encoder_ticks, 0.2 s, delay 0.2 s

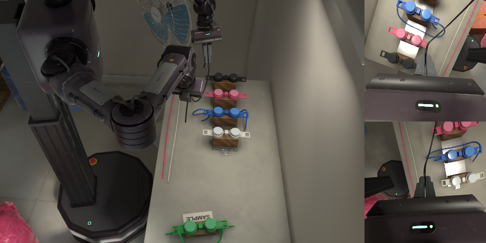R joints 103 55 -104 123 -61 6 88, 429 -110 207, 12 36 -93, 95 -33 0, 3. L joints 108 38 -113 94 -55 23 67, 537 94 207, 4 -39 -92, -100 -10 0, 3. Torso joints 762. Base. Camera 304 -945 1057, 8 65 -76, 99 -13 -1
3223,2679,866,3452,1353,2113,3054,3,3272,2482,757,3121,1423,2309,2812,3,762,0,0,2048

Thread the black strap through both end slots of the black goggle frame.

3166,2538,893,3355,1454,2059,3120,0,3214,2435,776,2951,1491,2352,2817,0,763,0,0,2048
